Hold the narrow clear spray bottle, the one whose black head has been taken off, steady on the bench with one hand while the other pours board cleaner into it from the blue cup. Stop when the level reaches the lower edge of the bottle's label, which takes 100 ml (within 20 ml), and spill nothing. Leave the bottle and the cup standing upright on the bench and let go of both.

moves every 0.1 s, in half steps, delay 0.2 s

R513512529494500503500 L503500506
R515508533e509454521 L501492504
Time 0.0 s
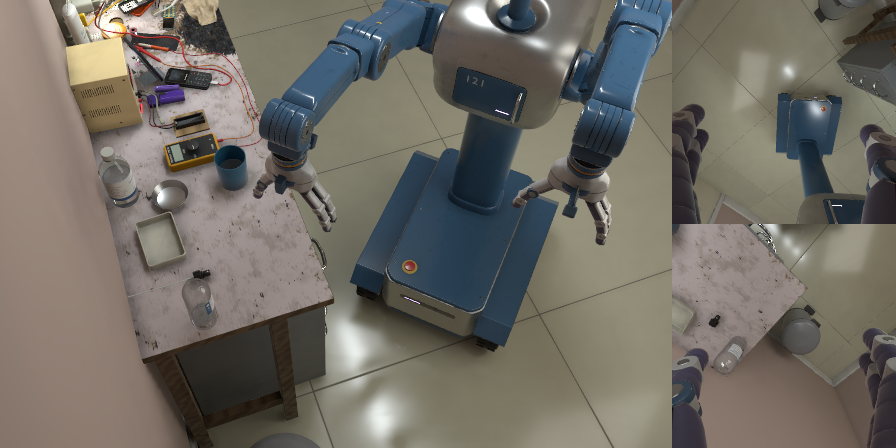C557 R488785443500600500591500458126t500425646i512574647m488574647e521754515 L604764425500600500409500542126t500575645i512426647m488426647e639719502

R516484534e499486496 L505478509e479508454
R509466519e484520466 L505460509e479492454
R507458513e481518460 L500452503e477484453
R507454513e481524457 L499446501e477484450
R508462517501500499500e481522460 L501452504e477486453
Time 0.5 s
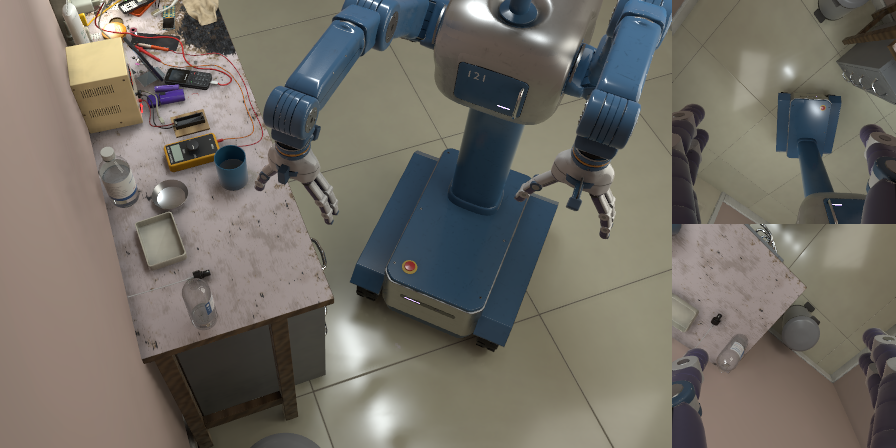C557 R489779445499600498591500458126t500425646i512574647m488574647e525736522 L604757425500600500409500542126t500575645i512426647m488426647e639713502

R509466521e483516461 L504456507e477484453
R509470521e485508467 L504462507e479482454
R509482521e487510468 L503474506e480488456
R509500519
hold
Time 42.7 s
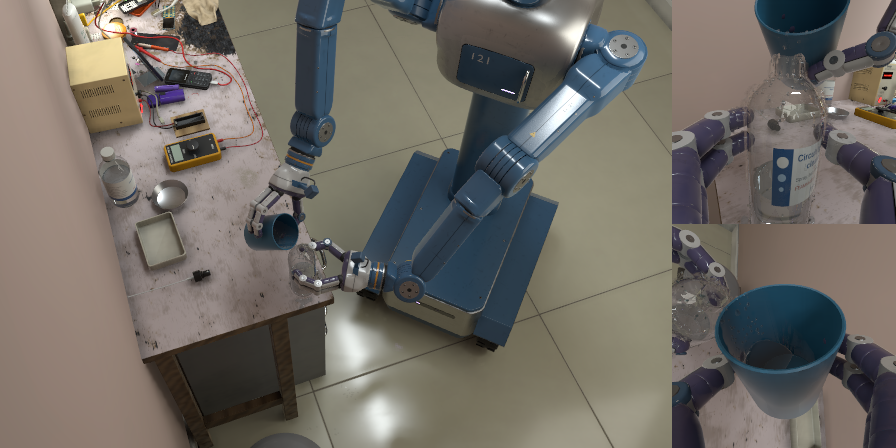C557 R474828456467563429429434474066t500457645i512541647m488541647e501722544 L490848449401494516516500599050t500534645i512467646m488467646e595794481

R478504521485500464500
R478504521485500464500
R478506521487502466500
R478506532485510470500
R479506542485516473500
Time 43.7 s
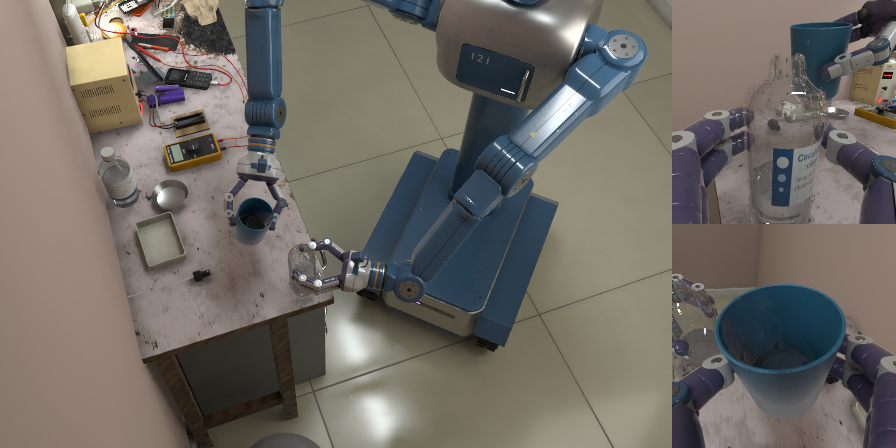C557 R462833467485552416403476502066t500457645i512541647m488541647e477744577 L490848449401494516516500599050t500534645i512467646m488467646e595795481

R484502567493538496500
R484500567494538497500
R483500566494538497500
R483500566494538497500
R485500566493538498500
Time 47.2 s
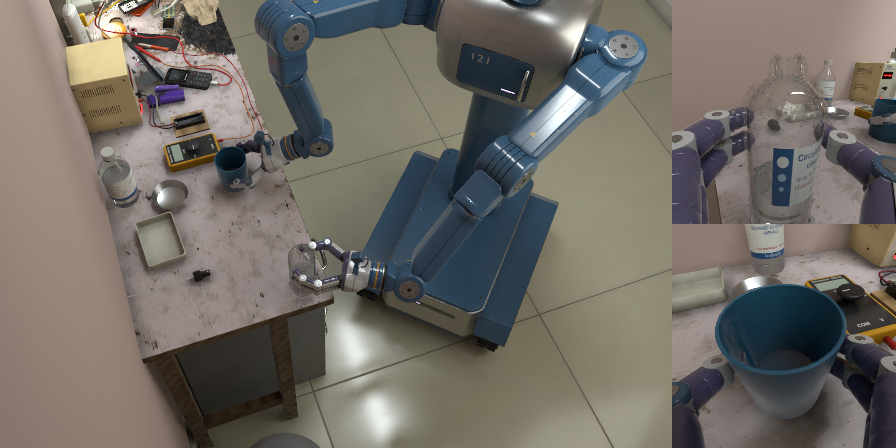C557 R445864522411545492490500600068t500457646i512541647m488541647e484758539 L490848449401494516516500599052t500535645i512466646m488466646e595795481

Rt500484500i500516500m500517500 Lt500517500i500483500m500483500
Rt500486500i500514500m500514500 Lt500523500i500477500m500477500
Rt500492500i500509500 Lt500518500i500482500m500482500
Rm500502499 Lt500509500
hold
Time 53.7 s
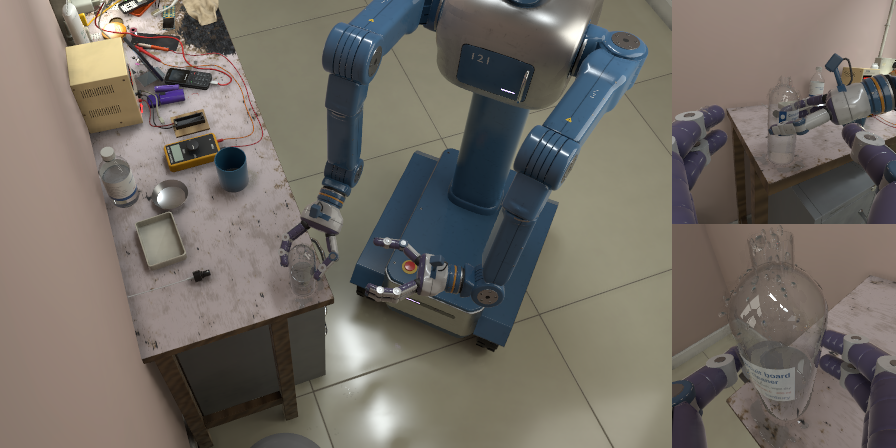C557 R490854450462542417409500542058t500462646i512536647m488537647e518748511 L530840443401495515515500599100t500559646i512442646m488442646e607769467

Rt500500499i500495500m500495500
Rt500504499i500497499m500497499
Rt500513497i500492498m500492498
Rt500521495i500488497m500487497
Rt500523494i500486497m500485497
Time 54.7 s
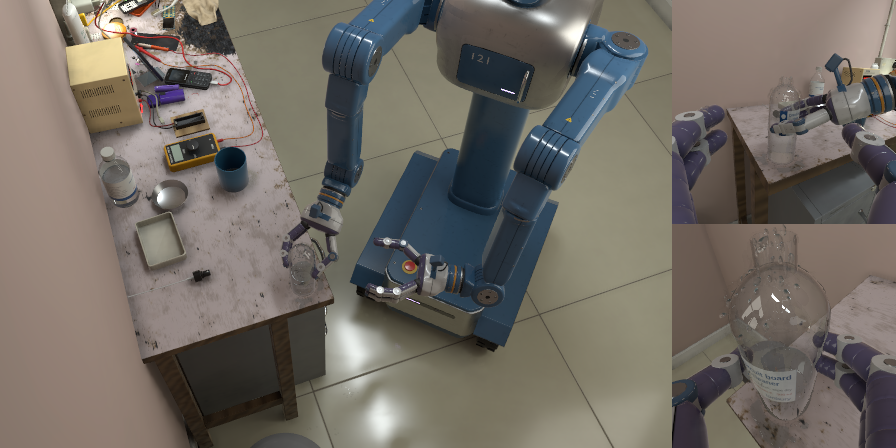C557 R490854450462542417409500542050t500465645i512532646m488533646e518748511 L530840442401495515515500599100t500559646i512442646m488442646e607769467

R494464500500502500500
R475458491500508500500
R454462483500514500500
R430472473500520500500
R415484465500526500500
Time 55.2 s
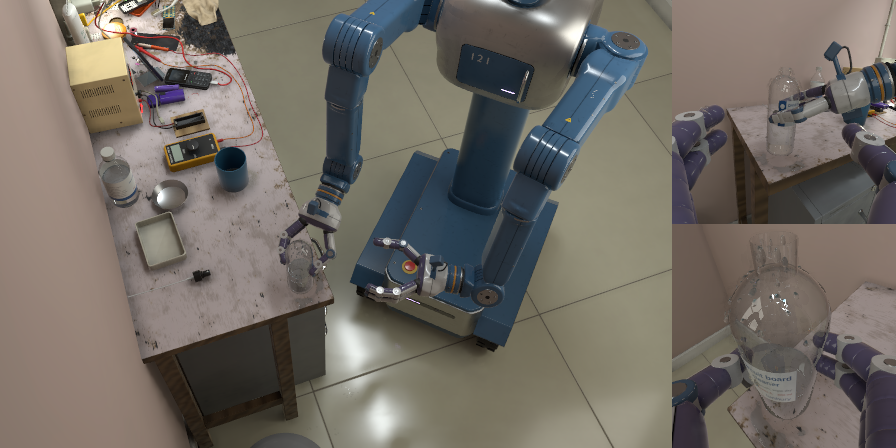C557 R486848448459542419411500545050t500466645i512532646m488533647e517742514 L530840443401495515515500599100t500559646i512442646m488442646e607769467

R408492463500528500500
R406494462500528500500
R405494463500528503500
R406498465501528501500
R410500466500528500500
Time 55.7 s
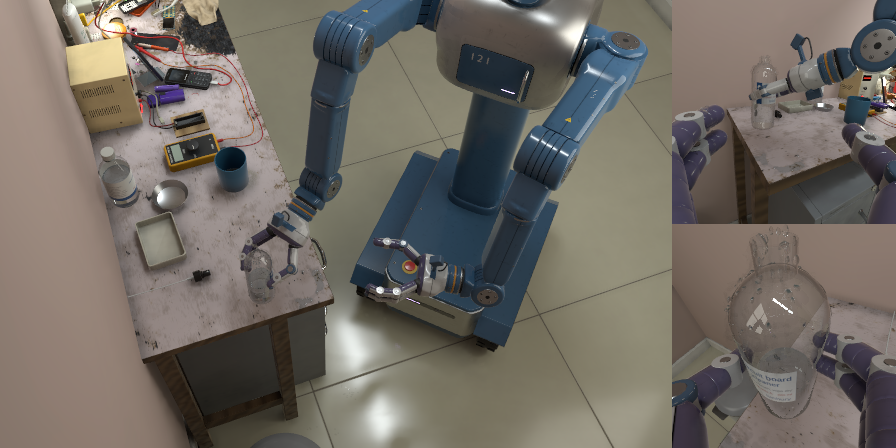C557 R463845438443542430423501564050t500466645i512532646m488533647e513747515 L530840442401495515515500599100t500559646i512442646m488442646e607769467

R417502471500526500500
R430508478501522501500
R442514483501520501500
R461524493499514501500
R483530502499508501500
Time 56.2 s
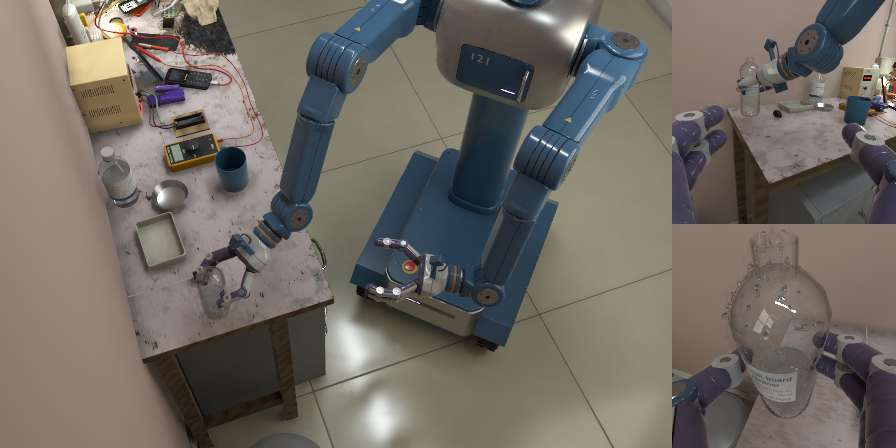C557 R441847429429543445439500579050t500466645i512532646m488533647e510761512 L530840442401495515515500599100t500559646i512442646m488442646e607769467

R495528510
R501520510
hold
R504500513
hold
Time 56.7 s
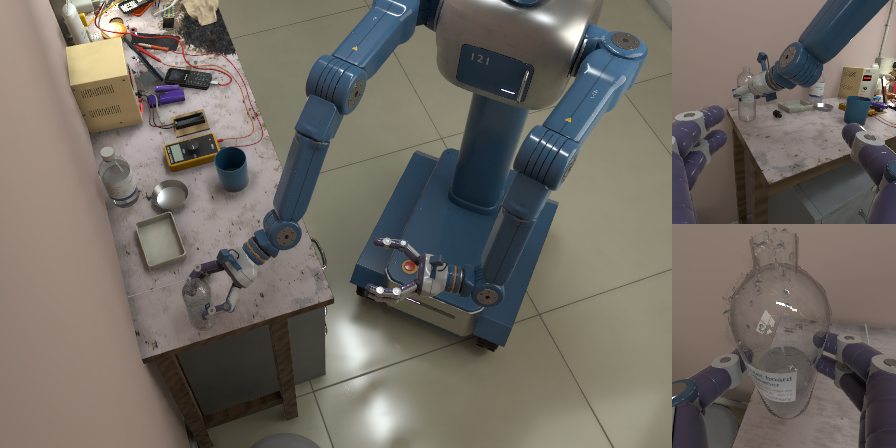C557 R436854427426542448443500582050t500466645i512532646m488533647e510770511 L530840442401495515515500599100t500559646i512442646m488442646e607769467

hold
Rt500516497i500488498m500488498
Rt500505499i500496499m500496499
Rt500499500i500501500m500501500
Rt500497500i500503500m500503500
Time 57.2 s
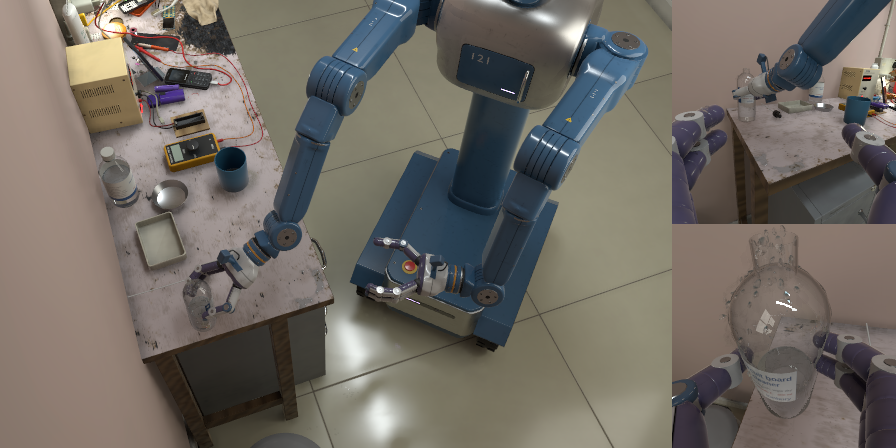C557 R437854427426542448443500582050t500465645i512532647m488533647e510770511 L530840443401495515515500599100t500559646i512442646m488442646e607769467

Rt500495500i500505500m500505500
Rt500483500i500518500m500517500
R501496513t500480500i500522500m500520500
Rt500485500i500517500
hold
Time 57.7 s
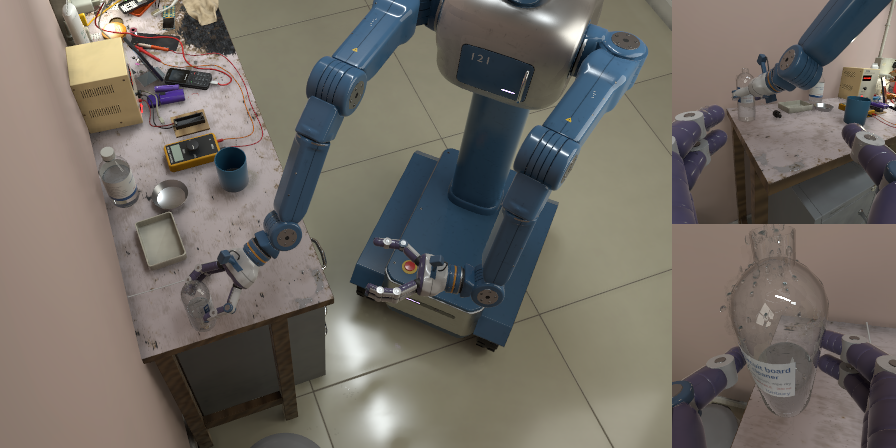C557 R437854427426542448443500582073t500454646i512544647m488544647e510770511 L530840442401495515515500599100t500559646i512442646m488442646e607769467

Ri500502500
hold
hold
hold
hold
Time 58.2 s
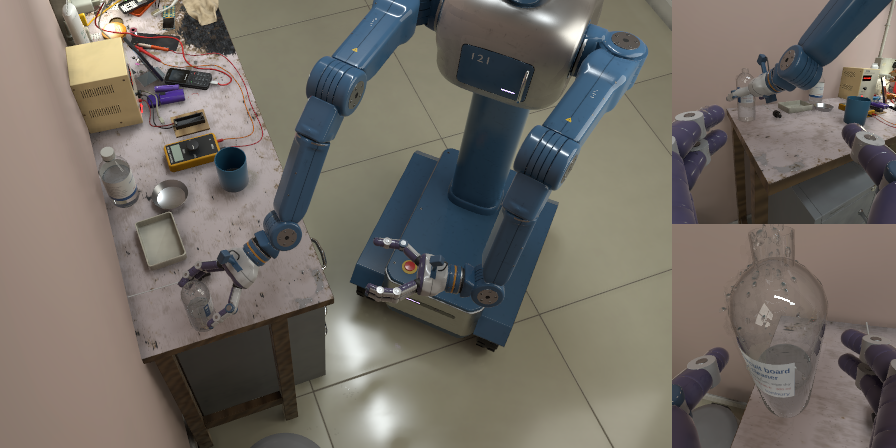C557 R437854427426542448443500582095t500443646i512556647m488555647e510770511 L530840442401495515515500599100t500559646i512442646m488442646e607769467

hold
hold
R504496513
R509492516
R516488520
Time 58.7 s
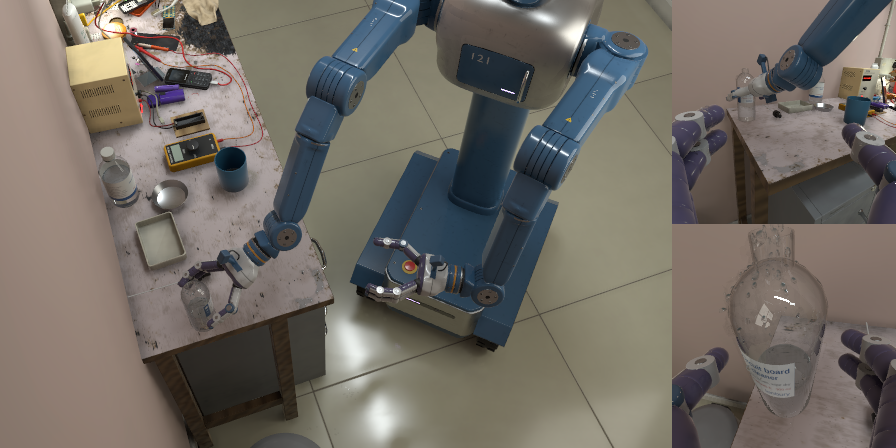C557 R437854427426542448443500582095t500443646i512556647m488555647e510770511 L530840443401495515515500599100t500559646i512442646m488442646e607769467

R525482526
R532478531
R539476535
R541476535
R539476532500500500500
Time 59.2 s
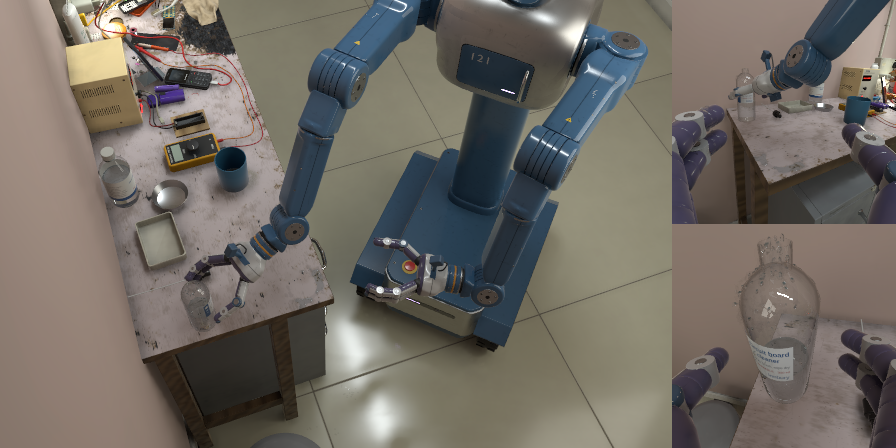C557 R442851431426542448443500582095t500443646i512556647m488555647e512760511 L530840443401495515515500599100t500559646i512442646m488442646e607769467

R532480528
R525484523
R519488518
R511492512
hold
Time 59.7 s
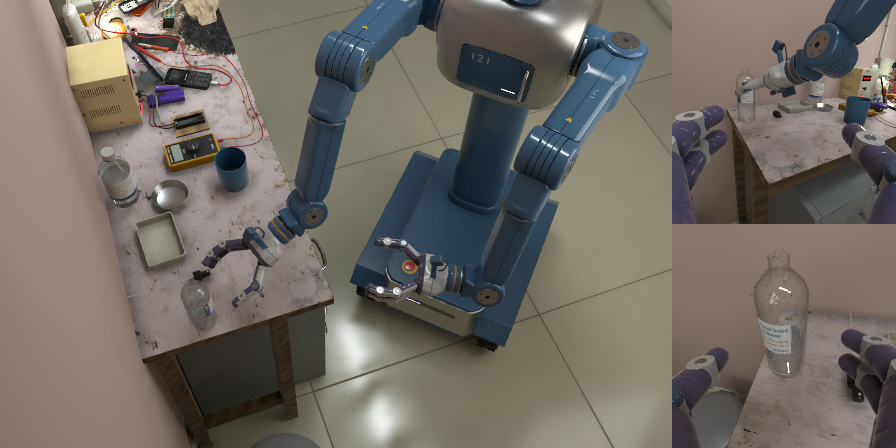C557 R451846437426542448442500582095t500443646i512556647m488555647e515752511 L530840443401495515515500599100t500559646i512442646m488442646e607769467

hold
hold
hold
hold
hold
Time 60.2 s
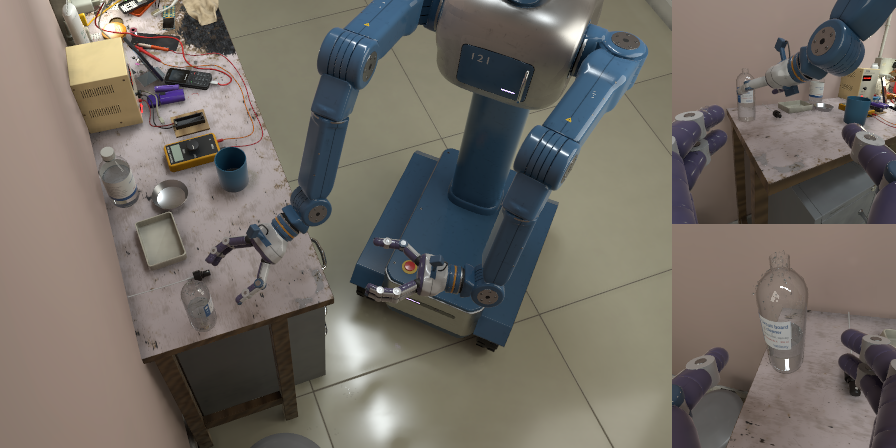C557 R452846437426542448442500582095t500443646i512556647m488555647e516751511 L530840442401495515515500599100t500559646i512442646m488442646e607769467

hold
hold
hold
hold
hold
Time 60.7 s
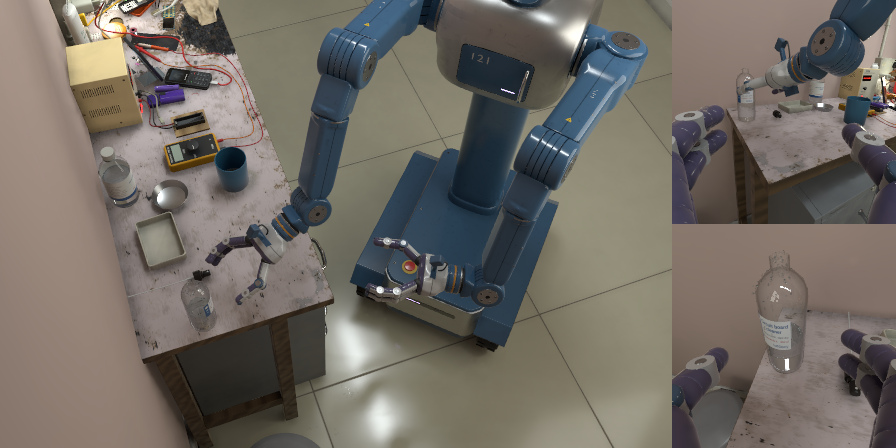C557 R452846437426542448442500582095t500443646i512556647m488555647e516751511 L530840443401495515515500599100t500559646i512442646m488442646e607769467

hold
hold
hold
hold
hold
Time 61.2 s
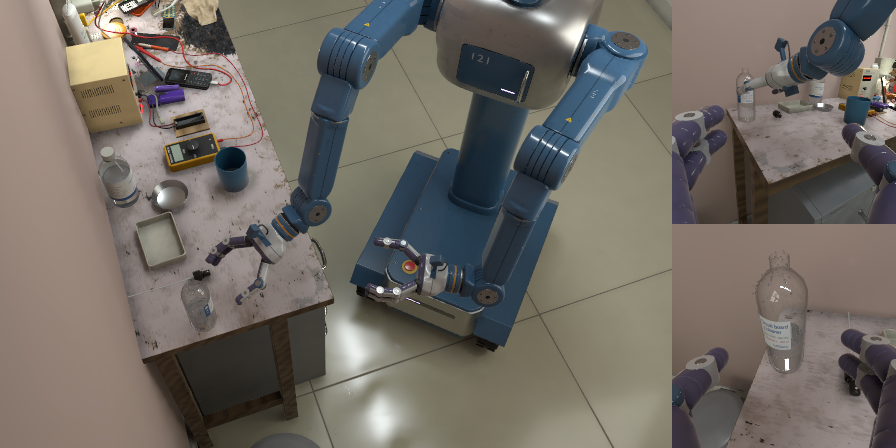C557 R452846437426542448442500582095t500443646i512556647m488555647e515751511 L530840443401495515515500599100t500559646i512442646m488442646e607769467

done
